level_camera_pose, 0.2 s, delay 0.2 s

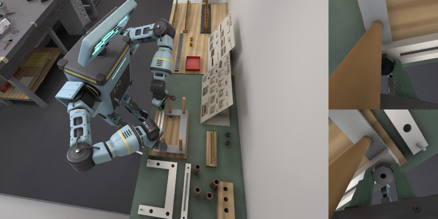R -135 943 348, 0 100 0, -54 0 -84, 31. L -103 943 596, 0 100 0, -53 0 -85, 31. Base. Camera 1084, -8 85 52, 100 9 0
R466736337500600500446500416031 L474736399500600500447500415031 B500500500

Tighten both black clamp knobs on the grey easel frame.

R466736337500600500457500410044 L474736399500600500457500410046
